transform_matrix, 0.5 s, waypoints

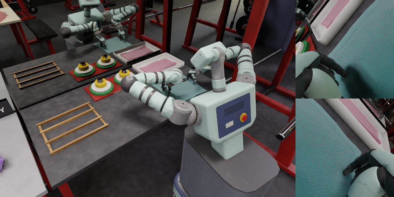R 492 -132 14, 0 0 -100, 100 6 0, 33, tips 13 9 105, 13 72 105, 5 37 62. L 478 89 14, 0 0 -100, -100 -6 0, 33, tips 13 -8 105, 13 -71 105, 5 -36 62. Base. Camera -420 720 840, 68 -37 -63, -49 -87 -1
right matrix: -0.062 0.998 0.003 0.492 0.998 0.062 0.001 -0.132 0.001 0.003 -1.000 0.014; gripper: 0.033; thumb: 0.013 0.009 0.105; index: 0.013 0.072 0.105; middle: 0.005 0.037 0.062
left matrix: 0.059 -0.998 -0.001 0.478 -0.998 -0.059 0.002 0.089 -0.002 0.001 -1.000 0.014; gripper: 0.033; thumb: 0.013 -0.008 0.105; index: 0.013 -0.071 0.105; middle: 0.005 -0.036 0.062
base: 0.000 0.000 0.000

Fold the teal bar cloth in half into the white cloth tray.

right matrix: -0.061 0.998 0.003 0.492 0.998 0.061 -0.002 -0.132 -0.002 0.003 -1.000 0.012; gripper: 0.029; thumb: 0.013 0.008 0.105; index: 0.013 0.065 0.105; middle: 0.005 0.036 0.063
left matrix: 0.059 -0.998 -0.003 0.478 -0.998 -0.059 0.001 0.089 -0.001 0.003 -1.000 0.012; gripper: 0.006; thumb: 0.014 -0.031 0.101; index: 0.015 -0.047 0.101; middle: 0.005 -0.036 0.060
